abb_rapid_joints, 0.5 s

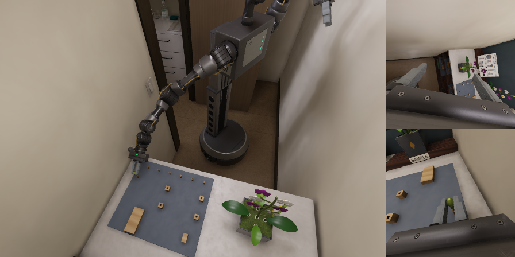R joints -43 43 59 47 -17 4 56, 42 -974 81, 40 -77 -50, -89 -46 0, 16. L joints 166 2 -112 87 -48 40 -152, 459 -58 731, 56 -31 -77, 8 -90 43, 110. Torso joints 867. Base. Camera 656 -997 1096, -46 39 -80, 70 71 -6
T_ROB_R: MoveAbsJ [-43.0,43.0,58.9,47.5,-16.7,4.3,56.3], vmax, fine, tool0;
T_ROB_R: g_MoveTo 15.8;
T_ROB_L: MoveAbsJ [165.6,2.2,-111.9,87.0,-48.3,40.2,-152.3], vmax, fine, tool0;
T_ROB_L: g_MoveTo 110.0;
Set_torso [867.5];
Set_base [0.0,0.0,0.0];

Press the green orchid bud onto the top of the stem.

T_ROB_R: MoveAbsJ [-51.5,39.4,67.0,71.0,-22.1,-10.9,63.7], vmax, fine, tool0;
T_ROB_R: g_MoveTo 0.1;
T_ROB_L: MoveAbsJ [165.6,2.1,-111.9,86.9,-48.3,40.2,-152.3], vmax, fine, tool0;
